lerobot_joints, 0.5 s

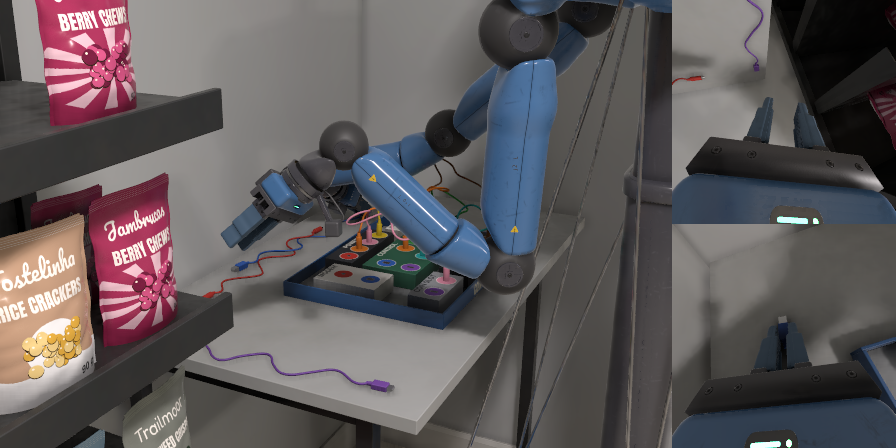R joints -8 39 38 -51 -95 -69, 601 -315 824, -13 -80 -59, -99 16 0, 14. L joints 29 -6 140 0 -86 -34, 450 418 1010, 66 36 -66, -7 90 42, 32. Torso joints 662. Base. Camera -293 1459 1468, 45 -83 -33, -88 -48 -1
{"right_j1.pos": -8.1, "right_j2.pos": 38.7, "right_j3.pos": 37.8, "right_j4.pos": -50.6, "right_j5.pos": -95.5, "right_j6.pos": -68.9, "right_grip.pos": 15, "left_j1.pos": 28.9, "left_j2.pos": -5.6, "left_j3.pos": 140.0, "left_j4.pos": 0.3, "left_j5.pos": -85.7, "left_j6.pos": -34.4, "left_grip.pos": 34, "t1.pos": 662.5, "forward.pos": 0.0, "left.pos": 0.0, "turn_left.pos": 0.0}

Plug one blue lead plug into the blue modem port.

{"right_j1.pos": -7.9, "right_j2.pos": 36.6, "right_j3.pos": 66.2, "right_j4.pos": -40.0, "right_j5.pos": -108.7, "right_j6.pos": -78.7, "right_grip.pos": 0, "left_j1.pos": 28.9, "left_j2.pos": -5.6, "left_j3.pos": 140.0, "left_j4.pos": 0.3, "left_j5.pos": -85.7, "left_j6.pos": -34.5, "left_grip.pos": 34, "t1.pos": 662.5, "forward.pos": -0.2, "left.pos": 0.2, "turn_left.pos": 0.0}
